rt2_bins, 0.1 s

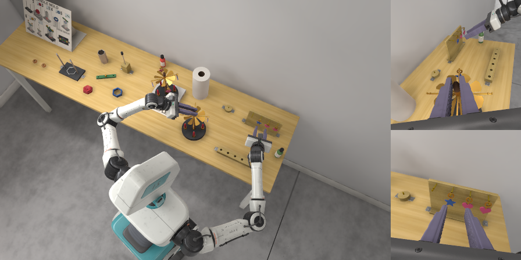R 751 -112 140, 77 34 -54, 41 -91 0, 39. L 546 202 231, 60 -56 -57, -68 -73 -1, 16. Base. Camera -15 -285 1642, 31 27 -91, 68 -73 2

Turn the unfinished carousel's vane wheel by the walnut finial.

0 139 126 124 128 128 120 177 128 128 128 128 128 142 238 128 128 128
